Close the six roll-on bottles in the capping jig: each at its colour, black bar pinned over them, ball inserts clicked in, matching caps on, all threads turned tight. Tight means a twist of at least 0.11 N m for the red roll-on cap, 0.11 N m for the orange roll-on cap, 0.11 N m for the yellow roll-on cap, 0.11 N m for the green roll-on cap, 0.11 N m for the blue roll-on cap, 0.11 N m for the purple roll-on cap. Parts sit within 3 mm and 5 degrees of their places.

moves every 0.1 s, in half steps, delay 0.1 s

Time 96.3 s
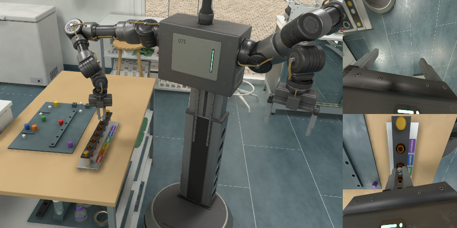C531 R420721594499600500599501514015e389624638 L591630448500600500589500453110e635549493

R500502500
R501504498e497496493
R502506497
R501508498
R502512501
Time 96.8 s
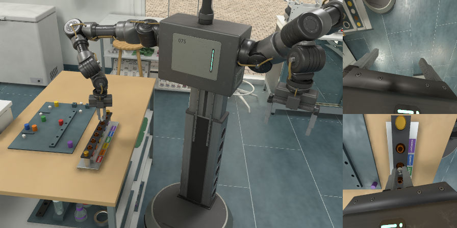C531 R421722593499600500599501514015e389623637 L591630448500600500589500453110e635548493

R500512500
R500512500
R500512500
R500512500
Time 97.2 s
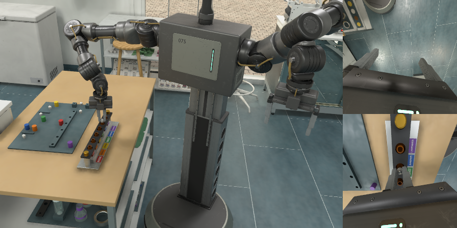C531 R421724594499600500599501514015e389624636 L591630448500600500589500453110e635548493

R500512500
R500516500
R500522500
R500524500
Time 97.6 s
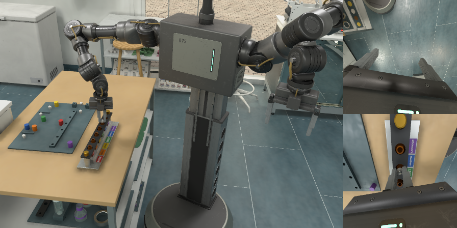C531 R421725594499600500599501514015e389625636 L591630448500600500589500453110e635548493

R500526500
R497502501
hold
hold
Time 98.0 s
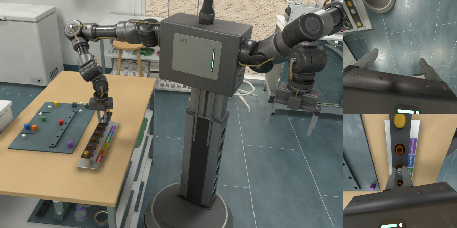C531 R421725594499600500599501514015e389625636 L591630448500600500589500453110e635549492

hold
hold
hold
R500502500500500500510
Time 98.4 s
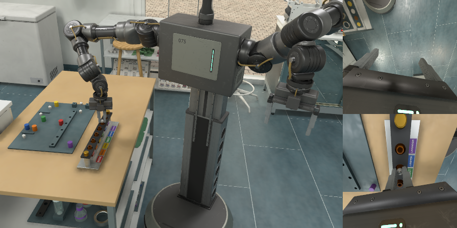C531 R421725594499600500599501514015e389625636 L591630448500600500589500453110e635548493

hold
hold
hold
R500494500
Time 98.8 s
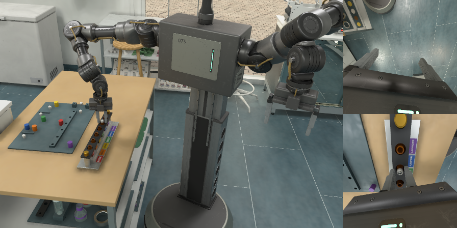C531 R421726594500600500599500514025e389625636 L590630448500600500589500453110e635548493

R500480500
R497468505500498500500
R483470520500492500500
R466482540500482500500
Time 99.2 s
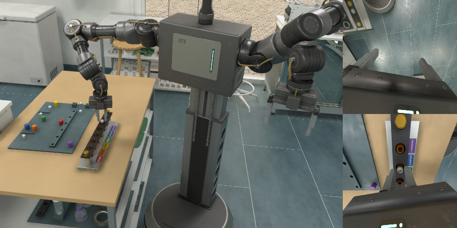C531 R421722594499600500599501514025e389624637 L591630448500600500589500453110e635548493

R447502564500468500500
R435518582500458500504
R426524591500450500500
R423526591500442500500
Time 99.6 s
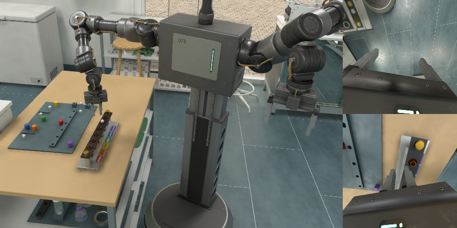C531 R411722605500600500594500533025e394616652 L591630448500600500589500453110e635548493

R422528593500438500500
R423528591500438500500e524478538
R424528594500440500500
R427528589499446502500
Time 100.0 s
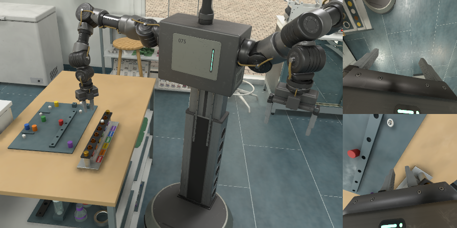C531 R395728624500600500573500568029e400609662 L591630448500600500589500453110e635548493

R435528580499454502500
R446528565500466500500
R464528544502478501500
R479524522501488503500
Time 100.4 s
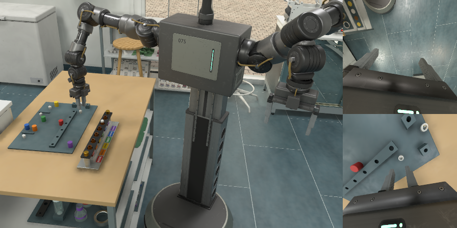C531 R382733640500600500547500588029e400608663 L591630448500600500589500453110e635548493

R492514509
R499504502500498500500
hold
hold
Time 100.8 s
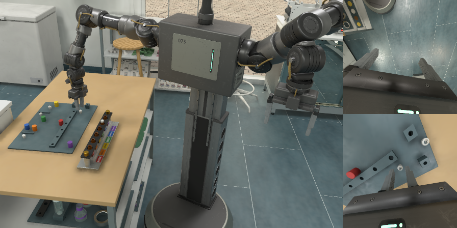C531 R379737643500600500542500591029e399610662 L591630448500600500589500453110e635548493

R500512500
R500524500
R500528500
R500522500
